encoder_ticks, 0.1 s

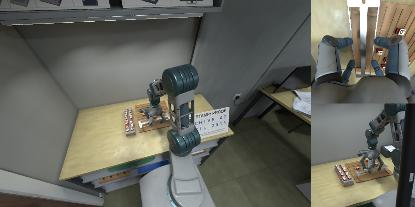R joints 12 -24 13 130 0 37 51, 510 26 69, 0 0 -100, 78 -63 0, 83, tips 0 -50 157, 52 0 157, 0 52 157, -51 0 157. Torso joints 578. Base. Camera 18 143 753, 68 -17 -71, -24 -97 0
2185,1772,2193,3530,2051,2468,2626,83,0,-50,157,52,0,157,0,52,157,-51,0,157,578,0,0,2048

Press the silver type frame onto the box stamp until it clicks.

2162,1737,2226,3474,2051,2490,2502,68,0,-31,152,20,0,149,0,21,148,-21,0,149,578,0,0,2048
